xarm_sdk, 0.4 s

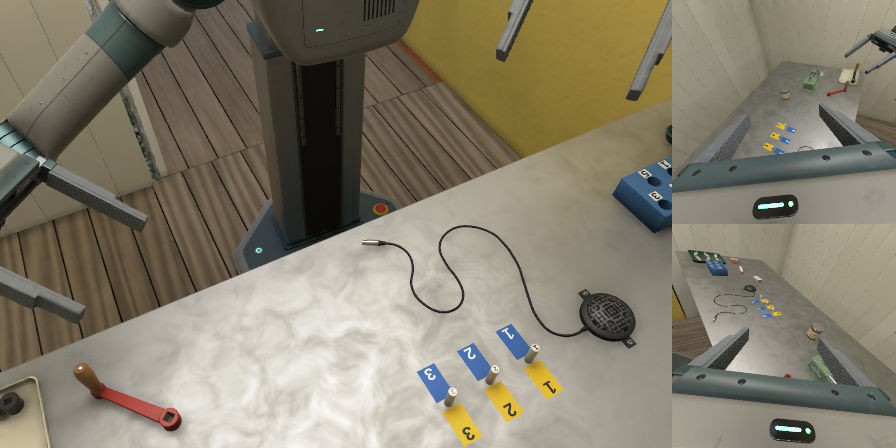R 484 -465 256, 58 69 -43, 80 -58 14, 128. L 547 52 407, 52 -69 -51, -80 -60 -1, 128. Camera 911 -367 767, -57 24 -78, 39 92 -1
right.set_servo_cartesian([484.4, -464.7, 256.5, 161.7, -62.8, 70.6])
right.set_gripper_position(850)
left.set_servo_cartesian([547.1, 51.8, 407.4, -179.2, -59.4, -53.7])
left.set_gripper_position(850)

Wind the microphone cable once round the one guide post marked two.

right.set_servo_cartesian([484.5, -464.9, 296.2, 161.4, -62.8, 70.9])
left.set_servo_cartesian([546.8, 51.4, 447.0, -179.2, -59.5, -53.8])
